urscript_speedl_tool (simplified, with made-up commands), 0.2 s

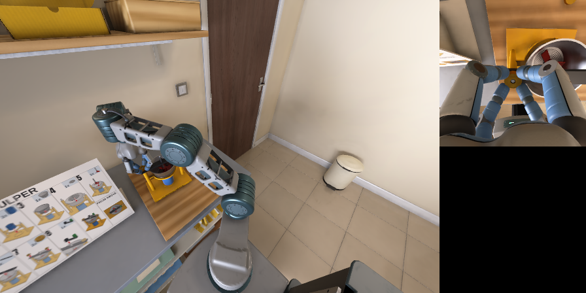R -346 497 429, 0 100 0, 100 0 -10, 24, tips 0 -21 158, 22 0 157, 0 22 157, -21 0 157. Base. Camera 701, 0 66 75, 100 0 0

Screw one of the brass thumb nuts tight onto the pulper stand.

speedl(in_tool([0.000, 0.000, 0.000, 0.00, 0.00, 0.00]), a=5)
rq_move(210)
set_thumb([0.000, -0.029, 0.005])
set_index([0.034, 0.000, 0.008])
set_middle([0.003, 0.030, 0.008])
set_ring([-0.030, 0.000, 0.008])
set_base([0.000, 0.000, 0.00])
